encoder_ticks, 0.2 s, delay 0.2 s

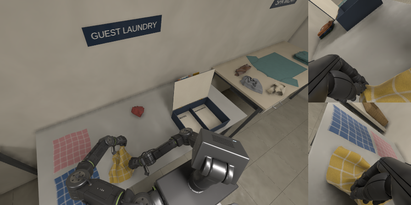R joints 48 8 -92 104 22 -61 42, 332 169 73, 3 4 -100, 50 87 5, 0, tips 13 34 106, 18 42 106, 4 39 106, -10 38 102, -24 40 92. L joints 75 47 -105 85 120 -39 -62, 509 171 84, -3 -3 -100, -22 98 -2, 0, tips 12 -44 102, 19 -44 106, 3 -41 105, -11 -38 102, -23 -40 92. Torso joints 801. Base. Camera 51 213 1116, 54 -33 -77, -47 -88 5
2593,2136,996,3228,2297,1357,2527,0,13,34,106,18,42,106,4,39,106,-10,38,102,-24,40,92,2904,2588,848,3011,3419,1608,1342,0,12,-44,102,19,-44,106,3,-41,105,-11,-38,102,-23,-40,92,801,0,0,2048

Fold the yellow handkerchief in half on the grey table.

2610,2142,1010,3258,2319,1330,2524,0,14,50,100,17,35,103,3,36,104,-11,39,102,-23,41,92,2912,2580,857,2998,3422,1593,1345,0,20,-78,74,14,-15,88,5,-29,97,-11,-38,102,-23,-40,92,801,0,0,2048
